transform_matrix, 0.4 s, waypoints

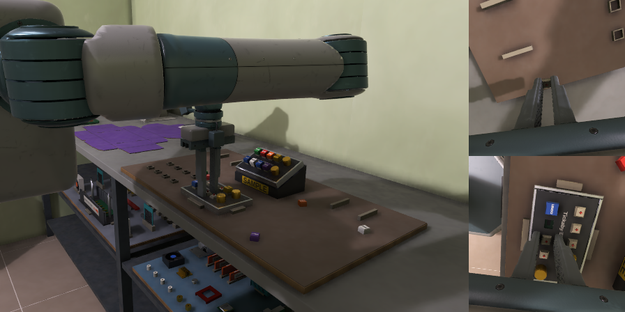R 463 6 45, 0 0 -100, 100 1 0, 24. L 679 359 81, 0 0 -100, -99 15 0, 15. Base. Camera -46 -742 397, 60 75 -28, 79 -61 3
right matrix: -0.006 1.000 0.000 0.463 1.000 0.006 0.000 0.006 0.000 0.000 -1.000 0.045; gripper: 0.024
left matrix: -0.150 -0.989 0.000 0.679 -0.989 0.150 -0.004 0.359 0.004 -0.001 -1.000 0.081; gripper: 0.015
base: 0.000 0.000 0.000

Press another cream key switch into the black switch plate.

right matrix: -0.007 1.000 0.005 0.460 1.000 0.007 0.003 -0.012 0.003 0.005 -1.000 0.074; gripper: 0.030
left matrix: -0.151 -0.989 -0.002 0.634 -0.989 0.151 0.003 0.292 -0.003 0.002 -1.000 0.086; gripper: 0.007
